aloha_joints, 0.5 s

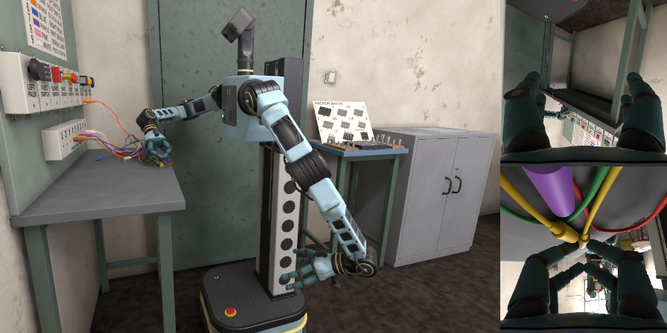R joints 55 63 -69 116 115 -64 -158, 363 -95 850, -22 70 -68, -96 -29 0, 8, tips 18 -13 129, 19 11 128, -19 7 126, -19 -6 126. L joints -14 50 -118 43 66 97 -97, 2 365 575, 64 -67 -39, 68 72 -12, 112, tips 19 66 131, 19 -66 131, -19 -66 131, -19 66 131. Torso joints 611. Base. Camera 420 1070 1101, -34 -91 -24, -94 34 2
[-0.238, 0.879, -2.052, 0.750, 1.157, 1.701, -1.699, 1.00, 0.019, 0.066, 0.131, 0.019, -0.066, 0.131, -0.019, -0.066, 0.131, -0.019, 0.066, 0.131, 0.960, 1.098, -1.203, 2.026, 2.002, -1.115, -2.756, 0.07, 0.018, -0.013, 0.129, 0.019, 0.011, 0.128, -0.019, 0.007, 0.126, -0.019, -0.006, 0.126, 0.611, 0.000, 0.000, 0.000]

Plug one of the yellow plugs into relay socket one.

[-0.238, 0.879, -2.052, 0.751, 1.157, 1.701, -1.699, 1.00, 0.019, 0.066, 0.131, 0.019, -0.066, 0.131, -0.019, -0.066, 0.131, -0.019, 0.066, 0.131, 0.973, 1.016, -1.233, 2.070, 1.812, -0.931, -2.440, 0.20, 0.019, -0.018, 0.131, 0.019, 0.020, 0.132, -0.019, 0.020, 0.131, -0.019, -0.019, 0.131, 0.611, 0.000, 0.000, 0.000]
